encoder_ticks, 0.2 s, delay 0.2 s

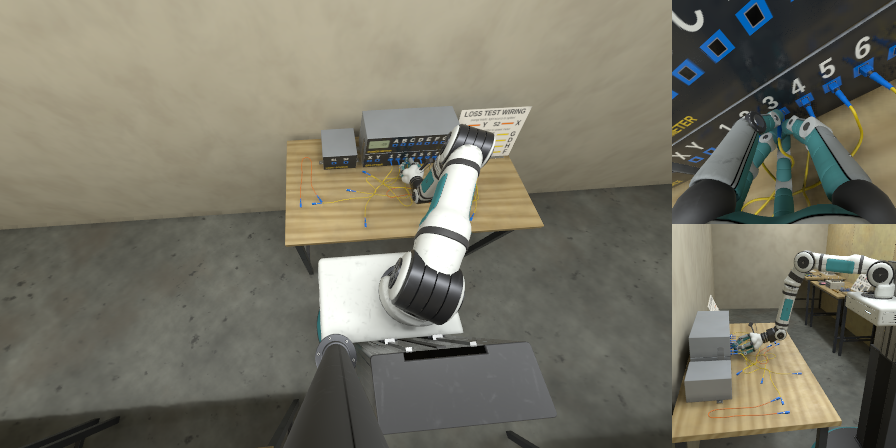R joints 28 79 89 150 61 2, 715 -230 54, 95 -2 -32, -32 -8 -94, 19, tips 0 -15 150, 4 2 144, 12 16 144, -11 14 148, -5 2 145. Torso joints 867. Base. Camera 2 180 950, 41 -3 -91, -8 -100 0
2372,2946,3064,3754,2742,2065,19,0,-15,150,4,2,144,12,16,144,-11,14,148,-5,2,145,867,0,0,2048

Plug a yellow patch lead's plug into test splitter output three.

2371,2948,3059,3754,2738,2067,0,0,7,139,-2,0,141,7,10,145,-6,7,147,2,-1,142,867,0,0,2048
